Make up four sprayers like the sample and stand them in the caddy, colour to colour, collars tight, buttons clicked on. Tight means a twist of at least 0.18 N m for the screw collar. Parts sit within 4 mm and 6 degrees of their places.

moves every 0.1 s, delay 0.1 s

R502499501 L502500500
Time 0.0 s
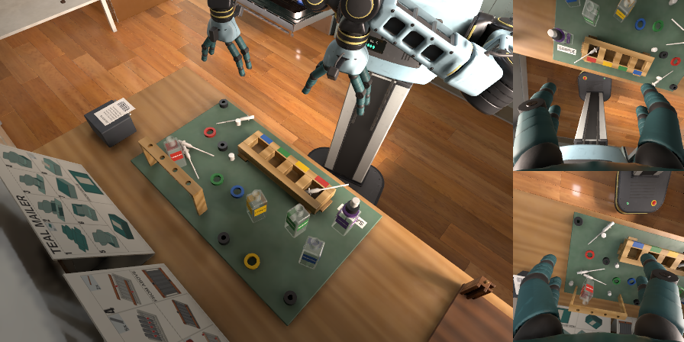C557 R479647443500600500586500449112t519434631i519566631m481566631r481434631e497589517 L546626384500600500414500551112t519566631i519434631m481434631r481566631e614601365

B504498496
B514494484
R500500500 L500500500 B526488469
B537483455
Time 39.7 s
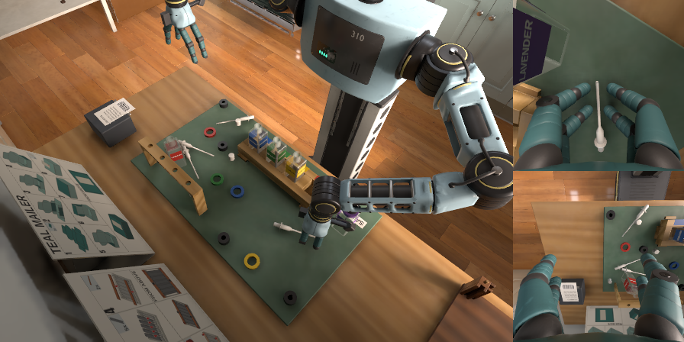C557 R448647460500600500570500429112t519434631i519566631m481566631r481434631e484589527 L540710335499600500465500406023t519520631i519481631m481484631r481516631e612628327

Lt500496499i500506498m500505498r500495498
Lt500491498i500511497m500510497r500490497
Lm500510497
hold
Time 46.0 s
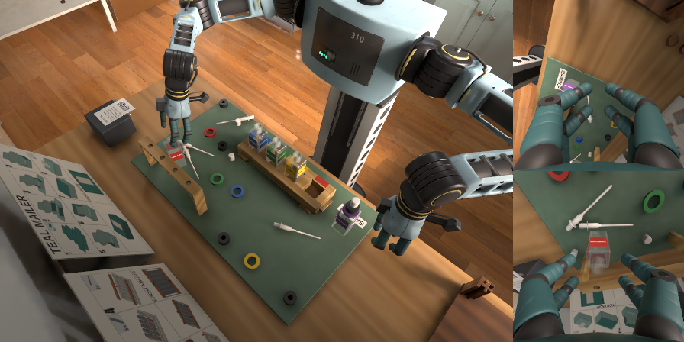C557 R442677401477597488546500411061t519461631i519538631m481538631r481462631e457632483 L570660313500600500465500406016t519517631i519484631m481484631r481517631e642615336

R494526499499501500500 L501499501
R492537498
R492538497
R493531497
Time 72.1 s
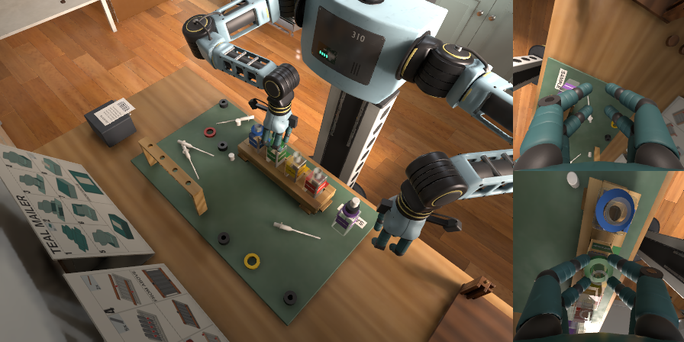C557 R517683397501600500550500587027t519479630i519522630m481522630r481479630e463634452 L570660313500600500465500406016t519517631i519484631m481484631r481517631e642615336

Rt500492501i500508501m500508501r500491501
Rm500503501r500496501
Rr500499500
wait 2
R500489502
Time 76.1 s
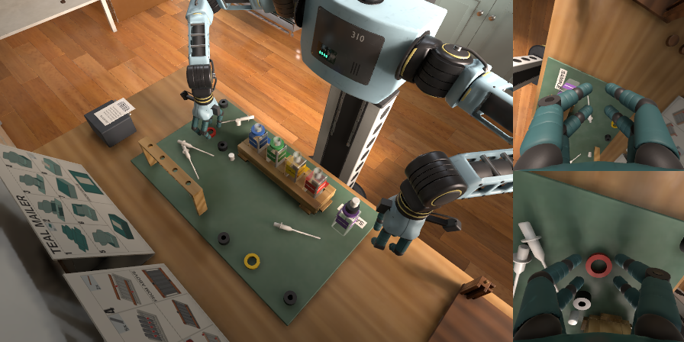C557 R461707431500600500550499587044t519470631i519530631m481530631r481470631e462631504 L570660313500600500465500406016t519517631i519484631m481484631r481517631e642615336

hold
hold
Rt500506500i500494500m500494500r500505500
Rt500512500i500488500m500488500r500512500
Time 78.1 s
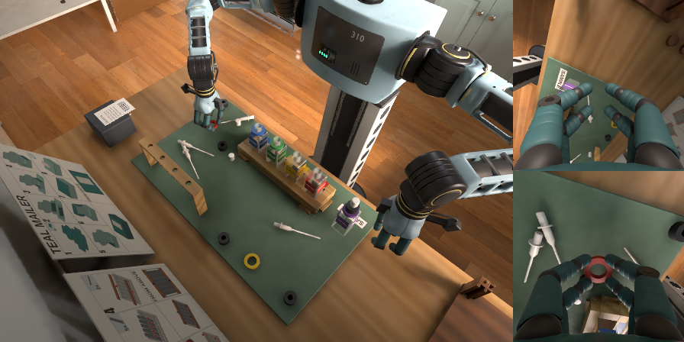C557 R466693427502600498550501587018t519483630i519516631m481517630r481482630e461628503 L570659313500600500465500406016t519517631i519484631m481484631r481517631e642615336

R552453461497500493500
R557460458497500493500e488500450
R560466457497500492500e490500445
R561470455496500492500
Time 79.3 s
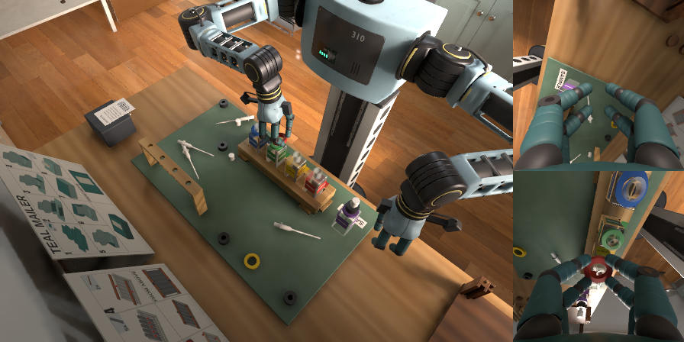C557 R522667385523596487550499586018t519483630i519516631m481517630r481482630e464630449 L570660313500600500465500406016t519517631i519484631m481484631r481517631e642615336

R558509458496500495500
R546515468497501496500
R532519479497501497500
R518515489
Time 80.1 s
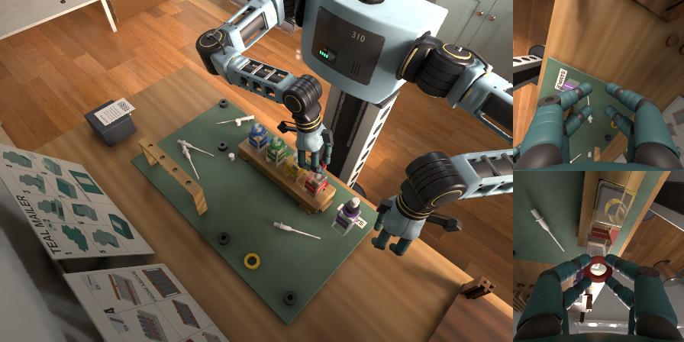C557 R542674370529594483551500586018t519483630i519516631m481517630r481482630e475634434 L570660313500600500465500406016t519517631i519484631m481484631r481517631e642615336

hold
R499502502499500499500
R498505503
R498508503
R499509502
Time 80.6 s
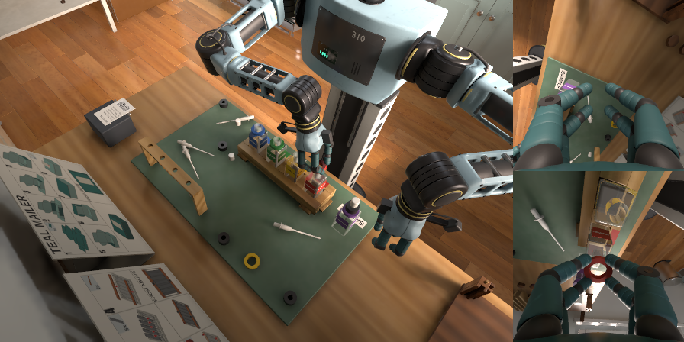C557 R542674370530594483551500586018t519483630i519516631m481517630r481482630e474635435 L570660313500600500465500406016t519517631i519484631m481484631r481517631e642615336

R501507500
R503504499
R505502499
R505501499501500502500
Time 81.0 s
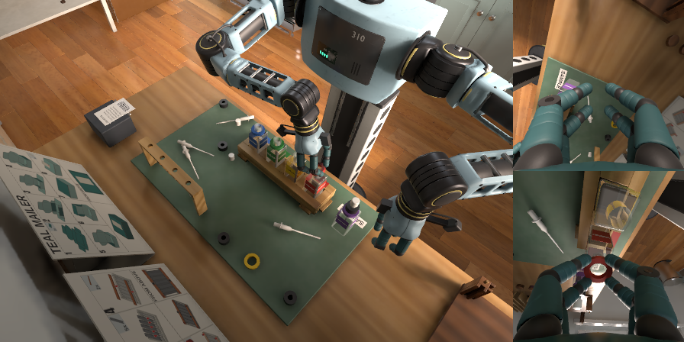C557 R542677370530594483551500586018t519483630i519516631m481517630r481482630e475635435 L570660313500600500465500406016t519517631i519484631m481484631r481517631e642615336

R505501499505500509500
R504502499509500516500
R504504499512500521500
R503507500512500522500
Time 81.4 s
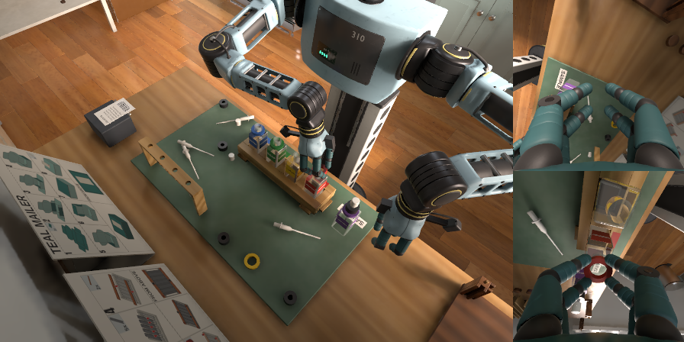C557 R544678369521597488551500586018t519483630i519516631m481517630r481482630e480631428 L570660313500600500465500406016t519517631i519484631m481484631r481517631e642615336

R502509501510500518500
R500511502506500512500
R499510502
R499508502501500503500
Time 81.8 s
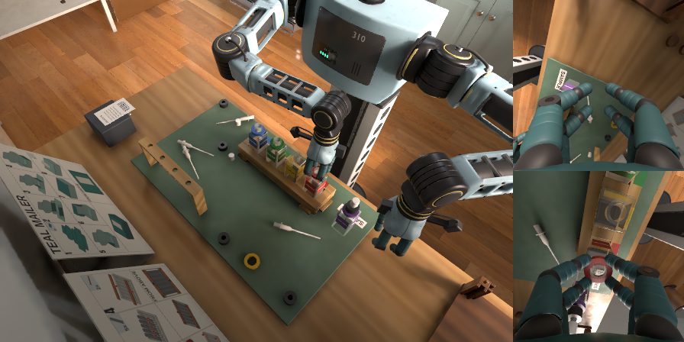C557 R544681369502600499551500586018t519483630i519516631m481517630r481482630e487628423 L570660313500600500465500406016t519517631i519484631m481484631r481517631e642615336

R500505501
hold
hold
hold
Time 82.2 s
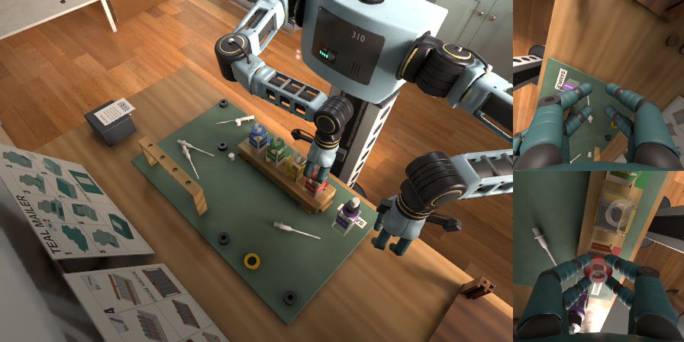C557 R544683369501600499550500586018t519483630i519516631m481517630r481482630e488629422 L570660313500600500465500406016t519517631i519484631m481484631r481517631e642615336

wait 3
R499499502
R499499503
hold
hold
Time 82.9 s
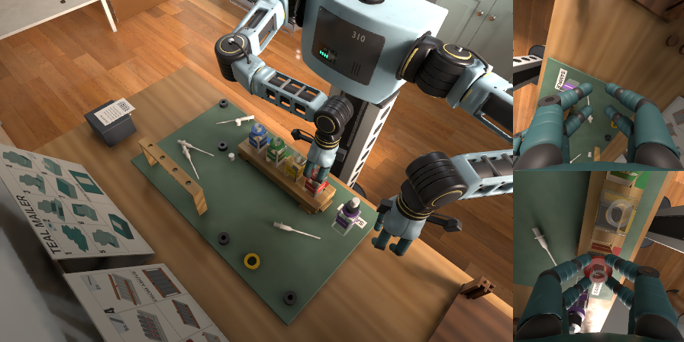C557 R544683369501600499551500586018t519483630i519516631m481517630r481482630e488629422 L570660313500600500465500406016t519517631i519484631m481484631r481517631e642615336

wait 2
Rt500503499i500495498m500495499r500506498
Rt501500500i500499500m500499500r500499500
Rt500498500i500502500m500502500r500498500
Rt500496500i500504500m500504500r500496500
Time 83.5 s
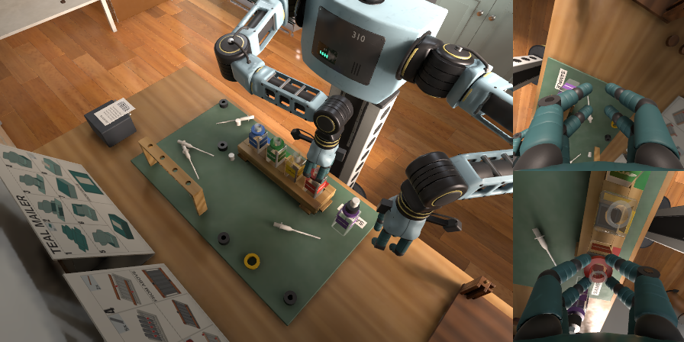C557 R544682369501600499551500586019t519482631i519517631m481518631r481482630e487629422 L570660313500600500465500406016t519517631i519484631m481484631r481517631e642615336

R500500501t499489500i500512500m500511500r500490500
Rt499489500i500513500m500512500r500488500
Rt499493500i500509500m500508500r500493500
Ri500503500
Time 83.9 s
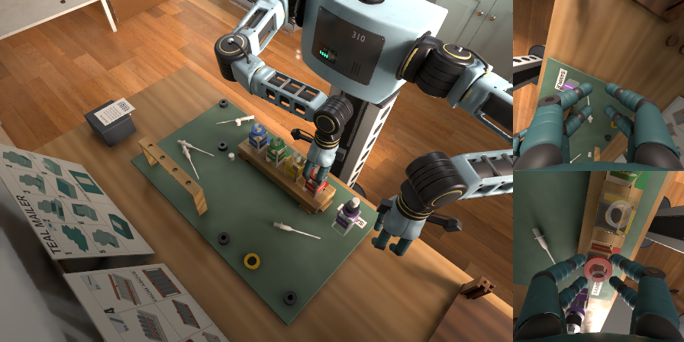C557 R544683369501600499551500586040t519472631i519528631m481528631r481471630e487629422 L570660313500600500465500406016t519517631i519484631m481484631r481517631e642615336

hold
hold
R499491502 L492503502499501500500t500512500i500487500m500488500r500512500
R497482504 L482509503499502500500t500514500i500485500m500486500r500514500
R486474511 L467517504500504500500
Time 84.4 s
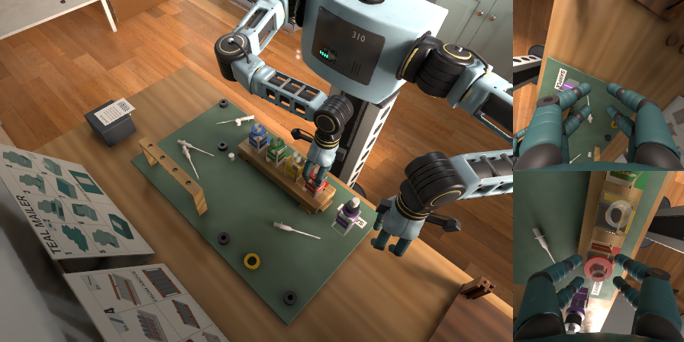C557 R543681369501600499551500586043t518471631i519529631m481529631r481470630e487628422 L568661313500600500464500407033t519525631i519476631m481476631r481524631e641615335

R474472520 L453525504500506500500
R459473531 L442531505500509500500i500498500
R447475539 L435535506499511500500e442501482
R440479545 L432536507499513501500
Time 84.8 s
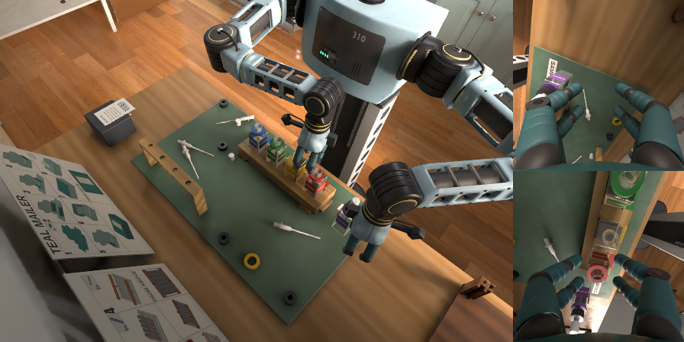C557 R533672377501600498551501586043t518471631i519529631m481530631r481470630e477625430 L552669314501600500457501410045t519530631i519470631m481470631r481530631e626615329

R437482548 L431537507499514501500
R437485549 L431537506499515501500
R436487549 L430537506499515501500
R435489549 L430537506499514501500
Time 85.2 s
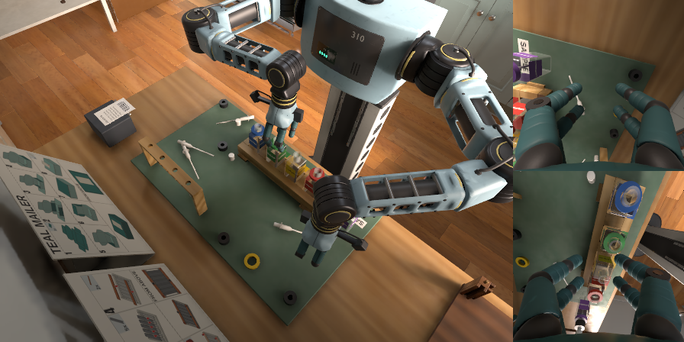C557 R513667391501600498551501586043t518471631i519529631m481530631r481470630e463623449 L530681315501600500443501418044t519531631i519470631m481470631r481530631e605617327

R435490549 L430537506499513502500
R435491550 L433536506499512502500
R435491550 L438534506499510502500
R435492550502500501500 L450528506499508501500
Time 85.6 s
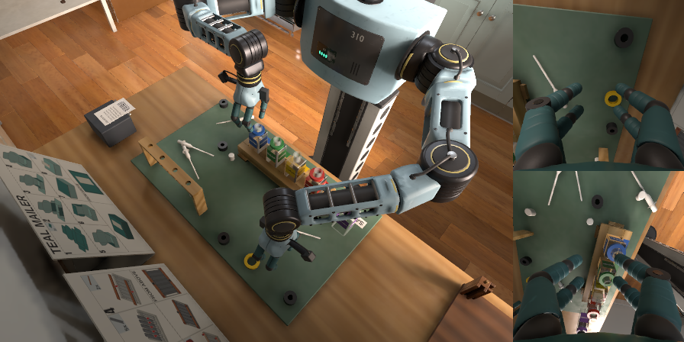C557 R492664406501600498551501586043t518471631i519529631m481530631r481470630e456622473 L509693316501600501433501426044t519531631i519470631m481470631r481531631e582624332

R435493549 L462520505
R436494549 L477512503
R436494549
R436494549 L497502500499501502500
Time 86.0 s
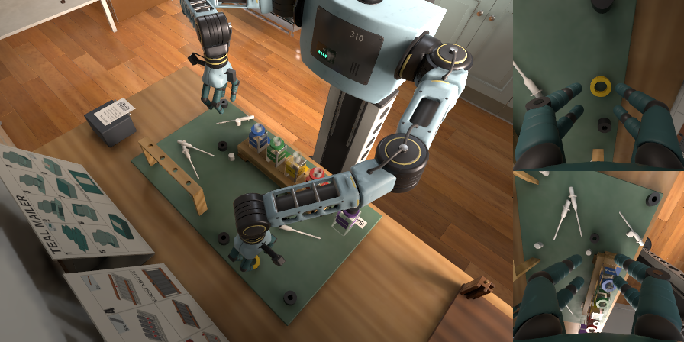C557 R471662421501600499551500586043t518471631i519529631m481530631r481470630e458620496 L499698317501600500430501429044t519531631i519470631m481470631r481531631e571627338

R436494549
R438495547
R442495544
R453497536
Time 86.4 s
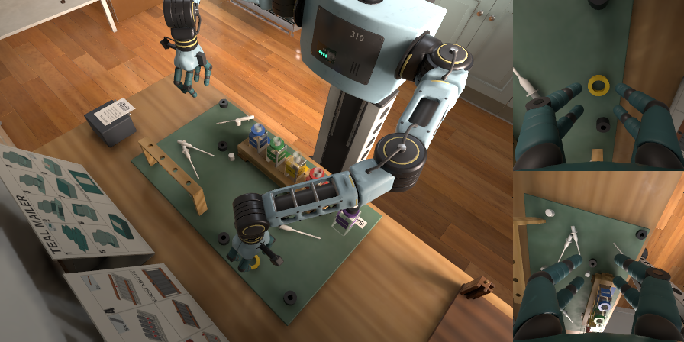C557 R451660435501600499550500586043t518471631i519529631m481530631r481470630e463619510 L498699317500600500429500430044t519531631i519470631m481470631r481531631e571627338

R464497528
R479498517
hold
R497499503
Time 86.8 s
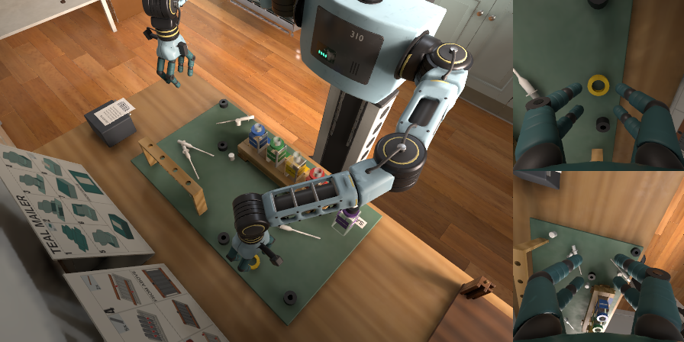C557 R442660442501600500551500586043t518471631i519529631m481530631r481470630e465618514 L498699317500600500429499430044t519531631i519470631m481470631r481531631e571627338

hold
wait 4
R503499499 L502499500
hold
R503499499 L503499499
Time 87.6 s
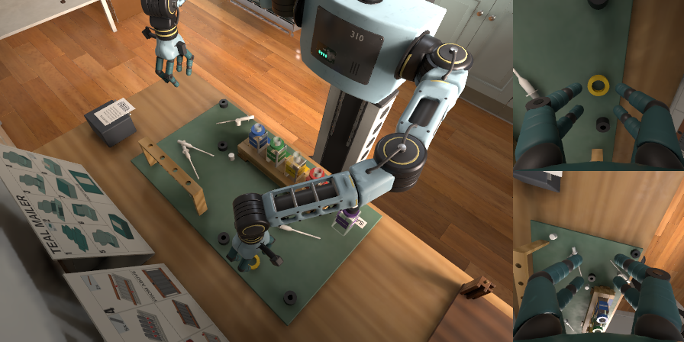C557 R442660442500600500551500586043t518471631i519529631m481530631r481470630e465618514 L498699317500600500429500430044t519531631i519470631m481470631r481531631e571627338

hold
hold
hold
hold
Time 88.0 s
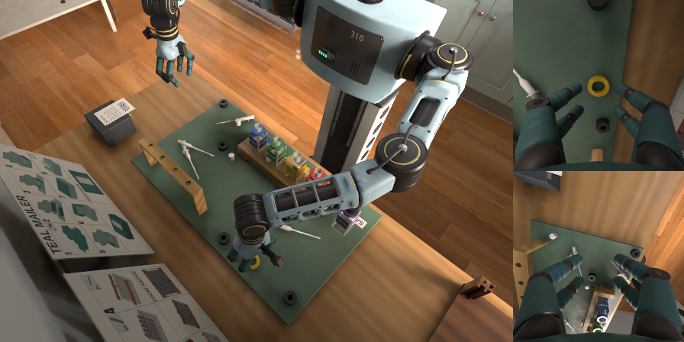C557 R442660442500600500551500586043t518471631i519529631m481530631r481470630e465618514 L498698317500600500429500430044t519531631i519470631m481470631r481531631e571627338

L501510501
L501520500
L501528500500499499500
L502529500
L502523500
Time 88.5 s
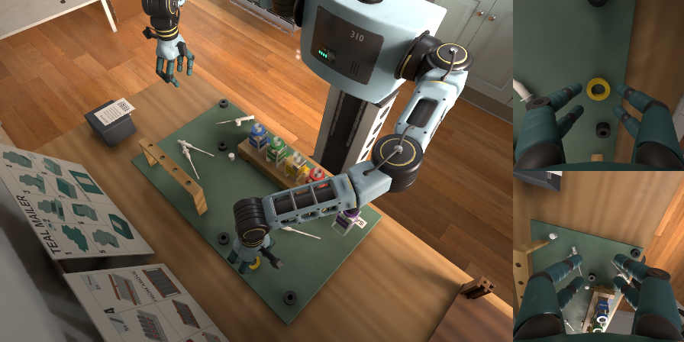C557 R442660442500600500551500586043t518471631i519529631m481530631r481470630e465618514 L498704317500600500429500429044t519531631i519470631m481470631r481531631e569631340

L502517501
hold
hold
hold
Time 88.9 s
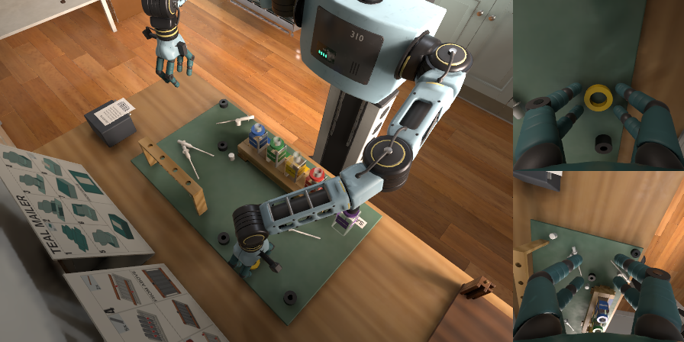C557 R442660442500600500551500586043t518471631i519529631m481530631r481470630e465618514 L498710317501600500430500429044t519531631i519470631m481470631r481530631e568633341

Lt500494500i500506500m500506500r500494500
Lt500488500i500512500m500512500r500488500
Lt500488500i500512500
L502501500t500489500i500511500m500511500r500488500
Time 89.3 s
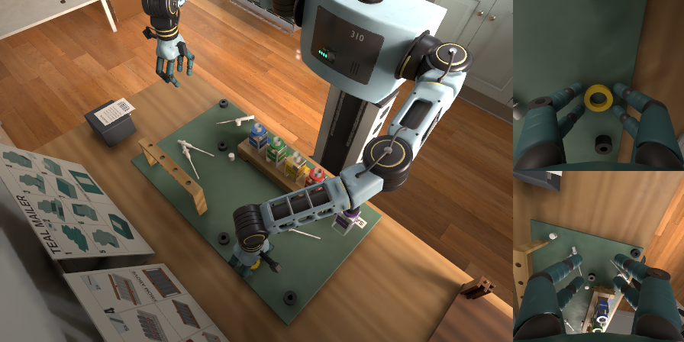C557 R442660442500600500551500586043t518471631i519529631m481530631r481470630e465618514 L498710317500600500430500429030t519523631i519477631m481476631r481524631e568633341

Lt500497499i500505499m500505499r500495499
Lt500495498i500508497m500509497r500492497
Lt500493497i500512495m500513495r500488495
hold
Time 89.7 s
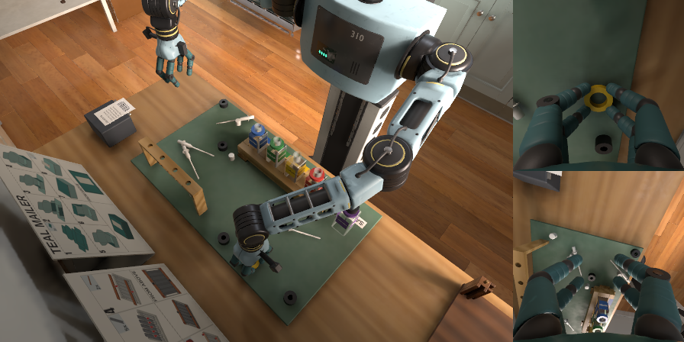C557 R442660442500600500551500586043t518471631i519529631m481530631r481470630e465618514 L498710317500600500430500429019t519518631i519482631m481481631r481519631e568633341

hold
L502491501m500510497
L504480504500500501500
L509465515502500502500
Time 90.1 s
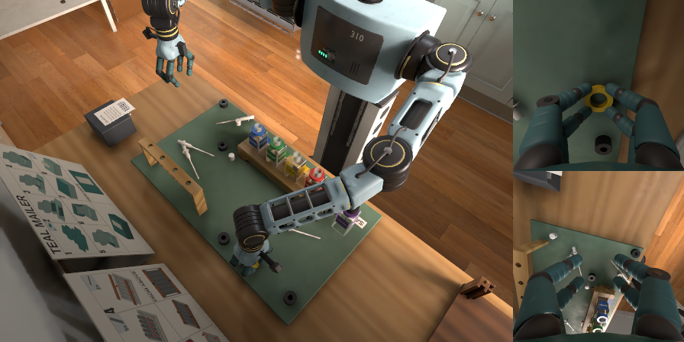C557 R442660442500600500551500586043t518471631i519529631m481530631r481470630e465618514 L498709317500600500430500429017t519516630i519484630m481483630r481518630e569632340

L517456528503500504500
L525452543505500505500
L531453554507501506500
L535456562508501507500
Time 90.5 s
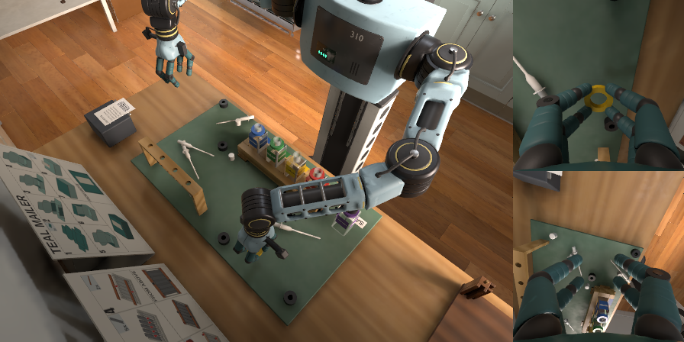C557 R442660442501600500551500586043t518471631i519529631m481530631r481470630e465618514 L503696326496600502430498429017t519516630i519484630m481483630r481518630e582625332

L537460565510501507500e546485485
L538463567510500507500e543488489
L538466568511500507500e541491492
L539469570510500507500e536494495
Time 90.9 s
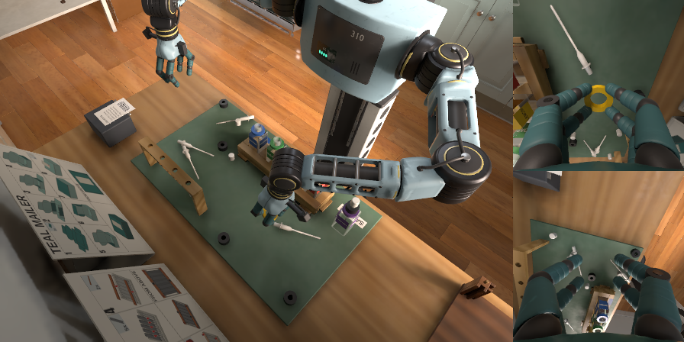C557 R442660442501600500551500586043t518471631i519529631m481530631r481470630e465618514 L513683346487599510429498429017t519516630i519484630m481483630r481518630e597621327

L540472571510501507500e532493497
L539476570509501506500e528496498
L536481566508501505500e520497499
L530490554506501504500
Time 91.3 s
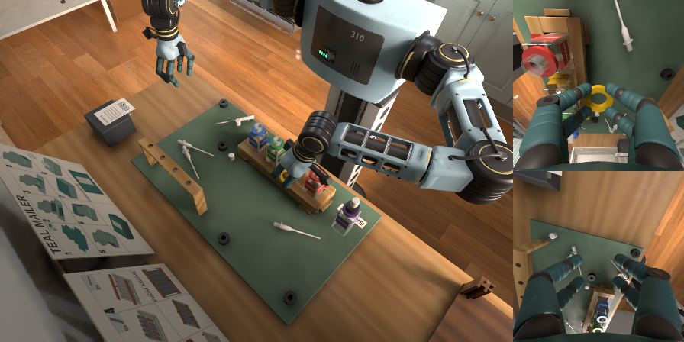C557 R442660442501600500551500586043t518471631i519529631m481530631r481470630e465618514 L525675368479596519429498429017t519516630i519484630m481483630r481518630e607619327

L523498541505501502500
L514501525
L508502513502500500500
hold
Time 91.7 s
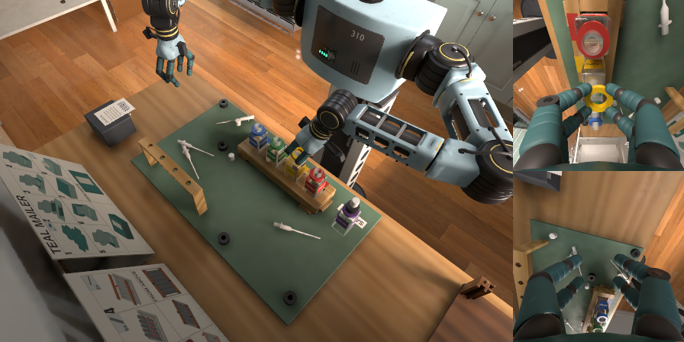C557 R442660442501600500551500586043t518471631i519529631m481530631r481470630e465618514 L531674381476594523429500430017t519516630i519484630m481483630r481518630e609619327

L502500502
hold
hold
L502502500501500501500
L502505500502500502500
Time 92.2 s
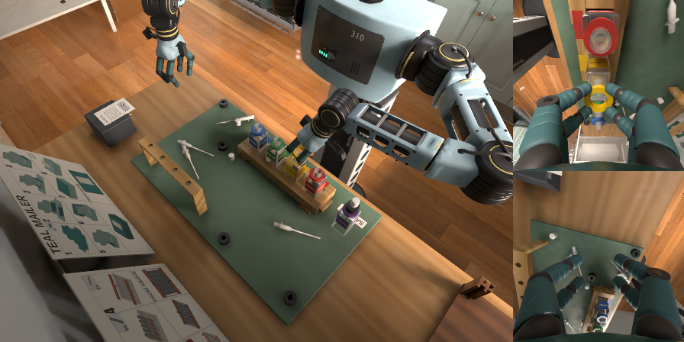C557 R442660442500600500551500586043t518471631i519529631m481530631r481470630e465618514 L532674381476594524429500429017t519516630i519484630m481483630r481518630e609620327

L502508500
L502508500
L500507502
L499504503
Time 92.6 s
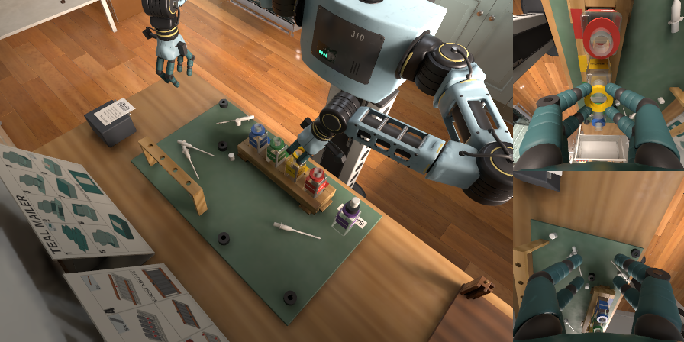C557 R442660442500600500551500586043t518471631i519529631m481530631r481470630e465618514 L532676381475593525429500429017t519516630i519484630m481483630r481518630e610621327

L498502504
L497501504498500498500
L497501504492500493500
L497502504487500487500
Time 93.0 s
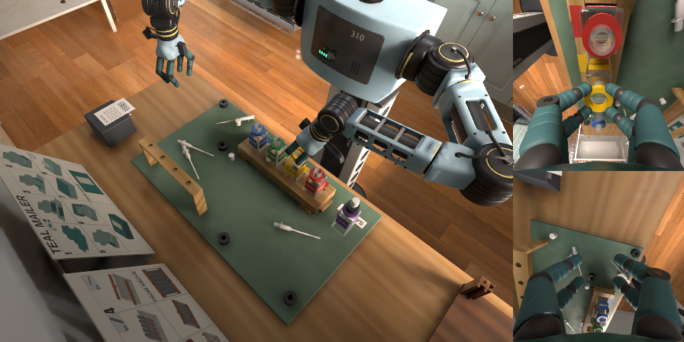C557 R442660442500600500551500586043t518471631i519529631m481530631r481470630e465618514 L531677383476594524429500429017t519516630i519484630m481483630r481518630e606621327

L498504503483500484500
L499507502482500483500
L500510501485500486500
L501511501490500491500
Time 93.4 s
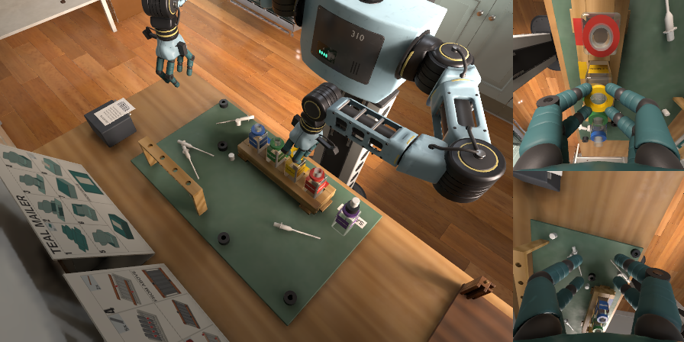C557 R442660442500600500551500586043t518471631i519529631m481530631r481470630e465618514 L530679383493599508429500429017t519516630i519484630m481483630r481518630e590618329

L502511500494500495500
L502509500
hold
hold
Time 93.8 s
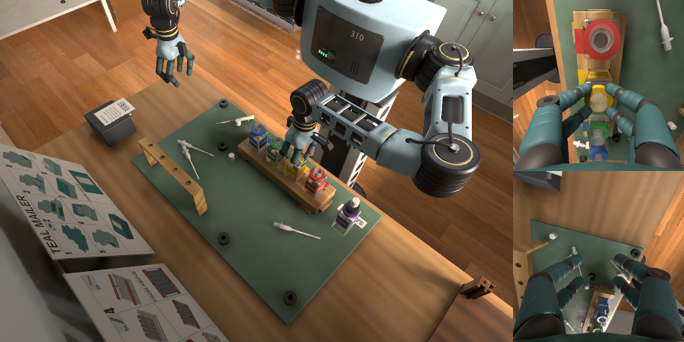C557 R442660442500600500551500586043t518471631i519529631m481530631r481470630e465618514 L530682383499600501429500429017t519516630i519484630m481483630r481518630e586619330

hold
hold
Lt500496499i500508498m500508498r500492498
Lt500499499i500503499m500503499r500497499
Lt500501500i500499500m500499500r500501500
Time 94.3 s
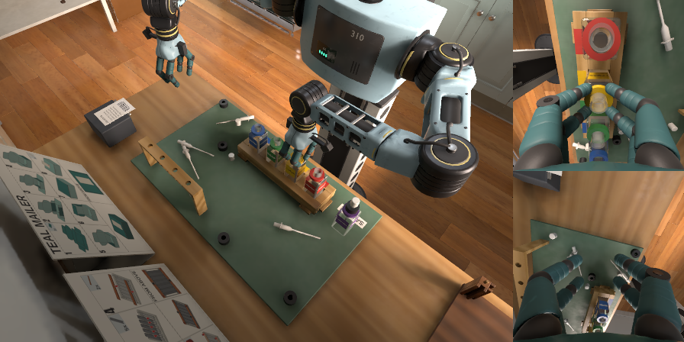C557 R442660442500600500551500586043t518471631i519529631m481530631r481470630e465618514 L530683383499600501429500429017t519517630i519483630m481483631r481518630e586619330

Lt500503500i500497500m500497500r500503500
Lt500505500i500495500m500495500r500505500
Lt500512500i500488500m500489500r500511500
hold
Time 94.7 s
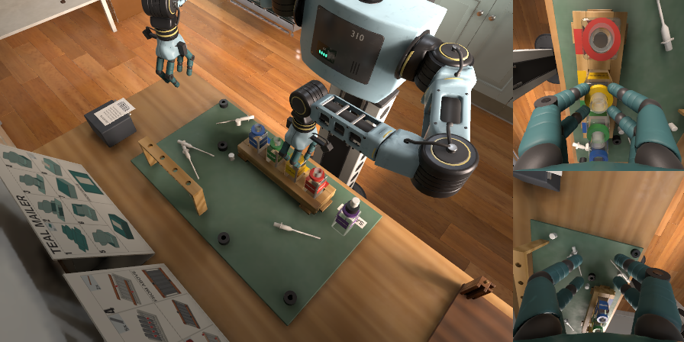C557 R442660442500600500551500586043t518471631i519529631m481530631r481470630e465618514 L530683383499600501429500429029t519523630i519478631m481477631r481523630e586619330

Lt500507500i500493500m500493500r500506500
Lt500502500
Lt500500501
Lr500500501
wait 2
